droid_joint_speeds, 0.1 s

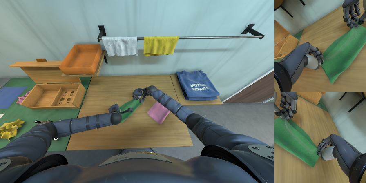R joints 31 17 -50 74 50 -46 -21, 545 -17 851, 1 8 -100, 60 80 7, 0, tips 17 43 122, 21 58 125, 5 58 125, -13 54 122, -28 56 110. L joints 34 35 -86 107 -3 -84 106, 426 134 850, 7 -1 -100, -92 -38 -6, 0, tips 16 -43 122, 21 -57 125, 4 -57 124, -13 -54 122, -28 -56 109. Torso joints 853. Base. Head -3 55. Camera 123 -3 1554, 58 -3 -81, -5 -100 0

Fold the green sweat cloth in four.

[-0.03, 0.17, 0.07, 0.48, -0.13, -0.16, 0.24, 1.00, 0.000, 0.000, 0.000, 0.000, 0.000, 0.000, 0.000, 0.000, 0.000, 0.000, 0.000, 0.000, 0.000, 0.000, 0.000, 0.09, 0.06, -0.02, 0.38, -0.05, -0.33, 0.00, 1.00, 0.000, 0.000, 0.000, 0.000, 0.000, 0.000, 0.000, 0.000, 0.000, 0.000, 0.000, 0.000, 0.000, 0.000, 0.000, 0.003, 0.000, 0.000, 0.00, 0.00, 0.00]
